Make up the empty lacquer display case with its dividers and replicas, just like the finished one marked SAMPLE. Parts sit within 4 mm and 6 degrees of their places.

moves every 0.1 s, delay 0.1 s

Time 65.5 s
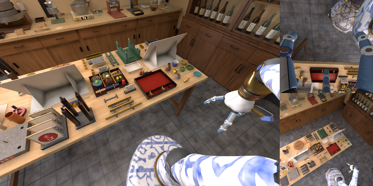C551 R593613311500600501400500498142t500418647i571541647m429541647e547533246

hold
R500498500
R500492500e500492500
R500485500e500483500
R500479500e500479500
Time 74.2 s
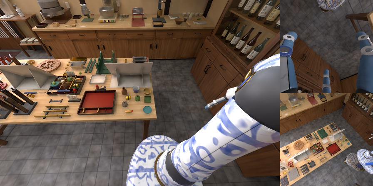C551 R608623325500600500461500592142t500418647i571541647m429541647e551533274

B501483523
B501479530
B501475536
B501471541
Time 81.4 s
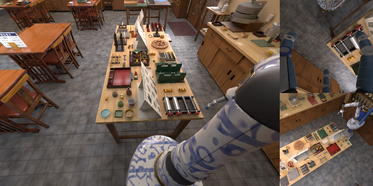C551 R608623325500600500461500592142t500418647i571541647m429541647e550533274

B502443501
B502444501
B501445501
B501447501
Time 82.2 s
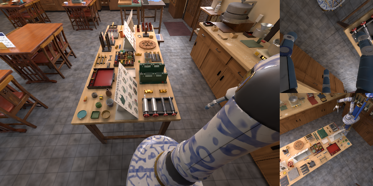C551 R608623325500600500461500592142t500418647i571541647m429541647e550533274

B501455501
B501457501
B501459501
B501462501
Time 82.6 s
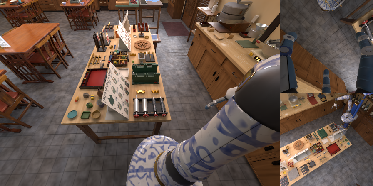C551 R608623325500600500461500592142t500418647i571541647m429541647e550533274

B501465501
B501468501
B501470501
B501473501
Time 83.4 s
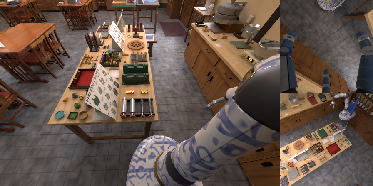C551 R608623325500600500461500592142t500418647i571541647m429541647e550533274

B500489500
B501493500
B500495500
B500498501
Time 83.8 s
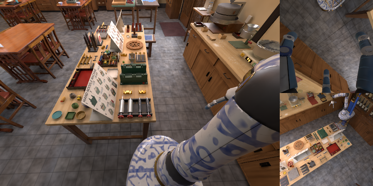C551 R608623325500600500461500592142t500418647i571541647m429541647e550533274

B500497504
B500494509
B500489515
B500485521
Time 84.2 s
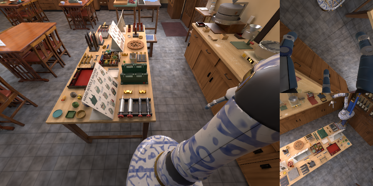C551 R608623325500600500461500592142t500418647i571541647m429541647e551533274

B501481527
B501477532
B501473537
B501469542
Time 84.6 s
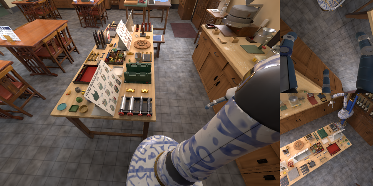C551 R608623325500600500461500592142t500418647i571541647m429541647e550533274

B501466548
B502463552
B502460556
B502457560
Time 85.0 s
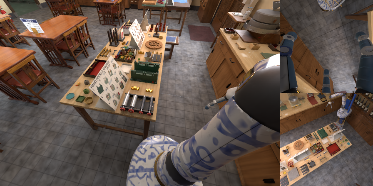C551 R608623325500600500461500592142t500418647i571541647m429541647e550533274

B503454564
B503451567
B503449570
B503448571
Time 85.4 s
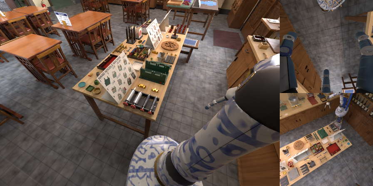C551 R608623325500600500461500592142t500418647i571541647m429541647e550533274

B504447574
B504446576
B504444577
B504444577
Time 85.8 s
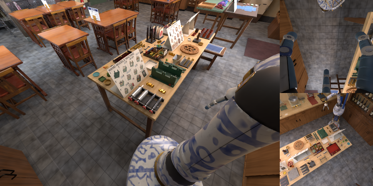C551 R608623325500600500461500592142t500418647i571541647m429541647e550533275

B504444578
B504445577
B504445577
B503446575
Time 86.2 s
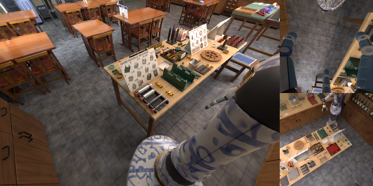C551 R608623325500600500461500592142t500418647i571541647m429541647e550533275

B503446574
B504448572
B504450569
B503452567
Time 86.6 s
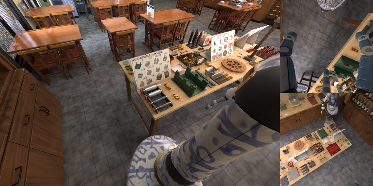C551 R608623325500600500461500592142t500418647i571541647m429541647e550533274

B502454563
B502456560
B502459557
B502463552
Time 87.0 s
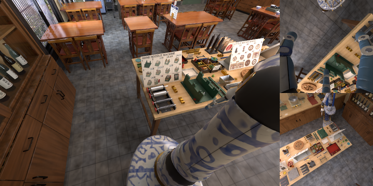C551 R608623325500600500461500592142t500418647i571541647m429541647e550533274

B502466548
B501469543
B501473537
B501476533
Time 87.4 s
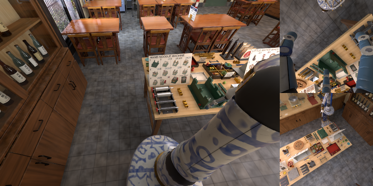C551 R608623325500600500461500592142t500418647i571541647m429541647e550533275

B500480527
B500485521
B500489516
B500493510
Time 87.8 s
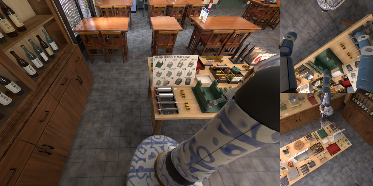C551 R608623325500600500461500592142t500418647i571541647m429541647e550533274

hold
hold
hold
hold
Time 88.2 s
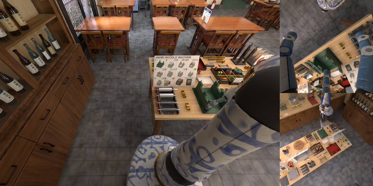C551 R608623325500600500461500592142t500418647i571541647m429541647e551533274

hold
B500499500
B501496500
B501493500
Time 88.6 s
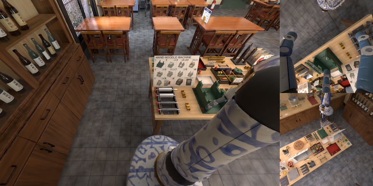C551 R608623325500600500461500592142t500418647i571541647m429541647e551533274

B501490500
B502487500
B503484500
B503481500
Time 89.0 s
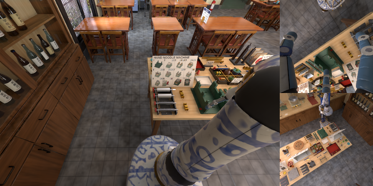C551 R608623325500600500461500592142t500418647i571541647m429541647e551533274

B503478500
B504475500
B504472500
B504470500
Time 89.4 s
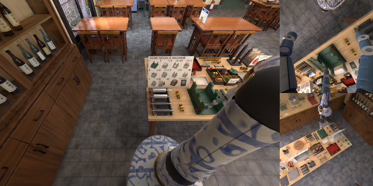C551 R608623325500600500461500592142t500418647i571541647m429541647e550533274

B505467500
B506465500
B506462501
B506459501
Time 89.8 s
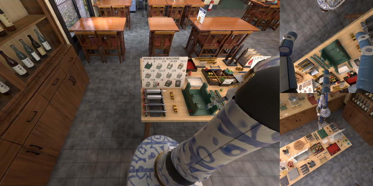C551 R608623325500600500461500592142t500418647i571541647m429541647e551533274

B506457500
B506455500
B507453500
B508451500
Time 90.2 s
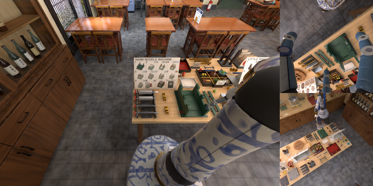C551 R608623325500600500461500592142t500418647i571541647m429541647e550533274

B508449500
B508448500
B508446500
B508445500
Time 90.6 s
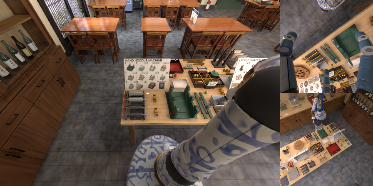C551 R608623325500600500461500592142t500418647i571541647m429541647e550533274

B508442500
B509441500
B509440500
B509439501
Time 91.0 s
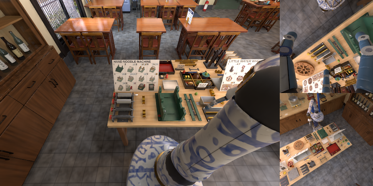C551 R608623325500600500461500592142t500418647i571541647m429541647e550533274

B509439501
B509438500
B510437500
B510438500
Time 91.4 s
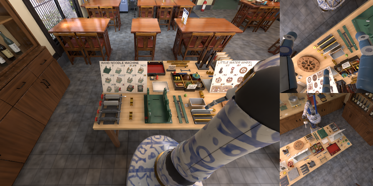C551 R608623325500600500461500592142t500418647i571541647m429541647e550533274

B509436500
B509437500
B510437500
B510437500
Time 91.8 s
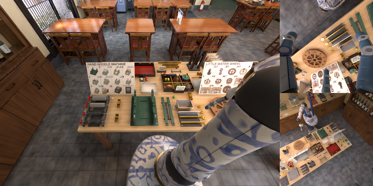C551 R608623325500600500461500592142t500418647i571541647m429541647e550533274

B509437500
B509438500
B509438501
B509439501
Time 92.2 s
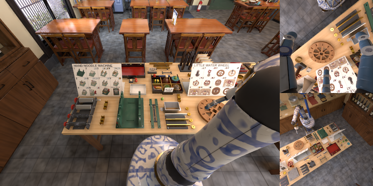C551 R608623325500600500461500592142t500418647i571541647m429541647e550533274

B509440500
B509442500
B509443500
B508444500
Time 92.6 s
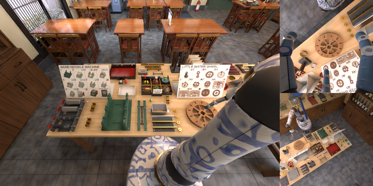C551 R608623325500600500461500592142t500418647i571541647m429541647e551533274

B508445500
B508446500
B508448500
B507450500
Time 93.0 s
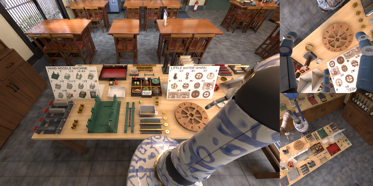C551 R608623325500600500461500592142t500418647i571541647m429541647e550533274

B507453500
B507455500
B507457500
B506458501
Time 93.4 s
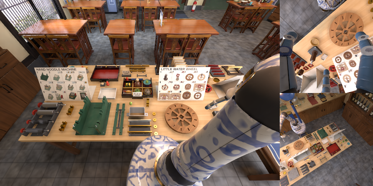C551 R608623325500600500461500592142t500418647i571541647m429541647e550533274

B506460501
B506463500
B505467500
B504469500
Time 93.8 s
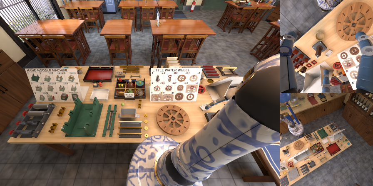C551 R608623325500600500461500592142t500418647i571541647m429541647e550533274

B504471500
B504474500
B504477500
B503480500
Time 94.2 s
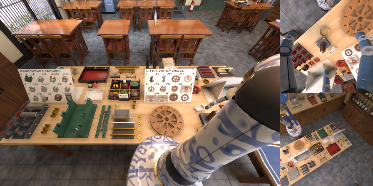C551 R608623325500600500461500592142t500418647i571541647m429541647e550533274

B502483500
B502486500
B502489500
B501492500
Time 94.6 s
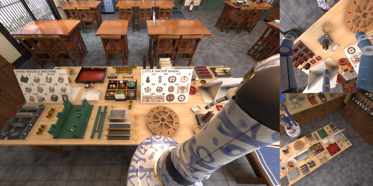C551 R608623325500600500461500592142t500418647i571541647m429541647e550533274

B501495500
hold
hold
hold
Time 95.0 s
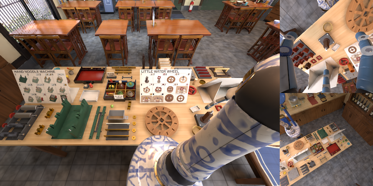C551 R608623325500600500461500592142t500418647i571541647m429541647e550533274

hold
hold
hold
R500491500t500505500i496498500m504498500
R500480500t500510500i491495500m509495500
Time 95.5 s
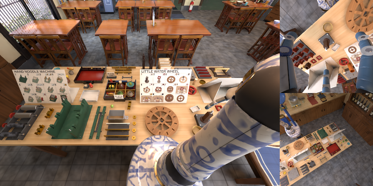C551 R608622325500600500461500592142t500418647i571541647m429541647e550532274

R502466501t500511500i490494500m510494500
R504453503t500509500i491495500m509495500
R505445505t500507500i491495500m509495500
R504440506t500505500i491495500m509495500
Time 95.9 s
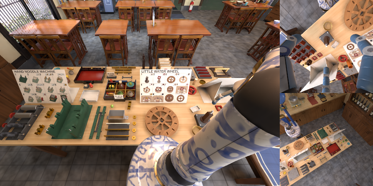C551 R609605326500600500461500592119t500432647i559534647m442534647e548532273

R500442508t500505500i491495500m509495500
R497449514500501500500t500506500i491495500m509495500
R501469534t500508500i491494500m509495500
R507489554499501501500t500508500i491494500m510494500
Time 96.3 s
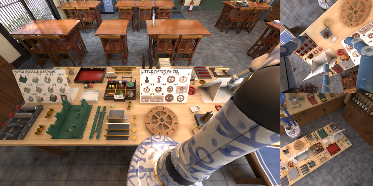C551 R609581332501600500462500592097t500439647i547528647m453527647e553534278

R510500564500501501500t500508500i490494500m510494500
R509502563501501500500t500508500i490494500m510494500
R507501553501501499500t500508500i489494500m511494500
R507501544t500509500i489494500m511494500
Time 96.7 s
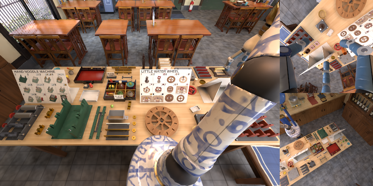C551 R613580358500600499463501593072t500450647i536520647m464521647e567545300

R507501538501502500500t500512499i489494499m511493499
R504503527t500512499i489494499m510494499
R500504513t500512500i495497500m505497500
Rt500512500i496498500m504498500
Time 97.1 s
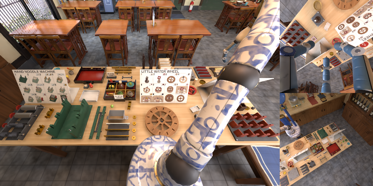C551 R615581371500600500465500594043t500464646i523513646m477513646e574561314

Rt500511500i498499500
Rt500504498i492495497m508495497
Rt500512495i481489491m519489491
Rt500501500i499500500m501499500
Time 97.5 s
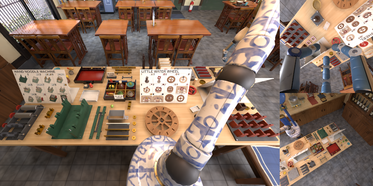C551 R614581372500600500465500594027t500475645i517510645m483510645e575561315

R501505500t500507499i495497498m505497498
R501514501t500497503i510506505m490506505
R501526502
R501540503500499499500e485480485
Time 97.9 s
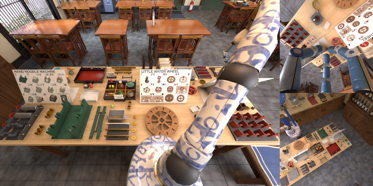C551 R615585372500600500465500594020t500479645i515509645m485508645e572555310

R501551504
R501558504501500500500
R502561504
R502562505
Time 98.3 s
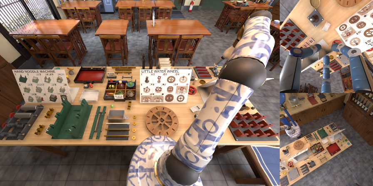C551 R615609374500600500465500593029t500477647i519511647m481511647e569551307

R501562505
R501561505
R501562505
R501563505
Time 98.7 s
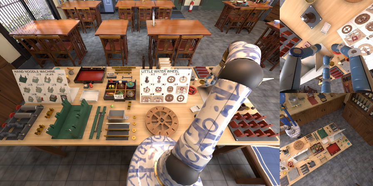C551 R616637376500600500465500594029t500477647i520511647m480511647e571556312

R502562505
R502562505
R501563505
R501563505
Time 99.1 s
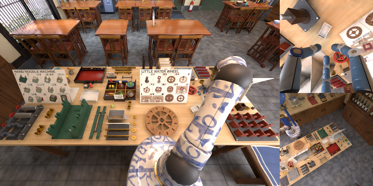C551 R616665378500600500465500594029t500477647i520511647m480511647e576566319

R501559505
R501554505
R501544504
R501530503
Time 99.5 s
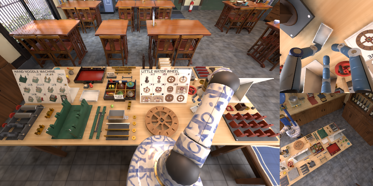C551 R616690380500600499465500594029t500477647i520511647m480511647e580580326

R500516502
R500506501
hold
hold
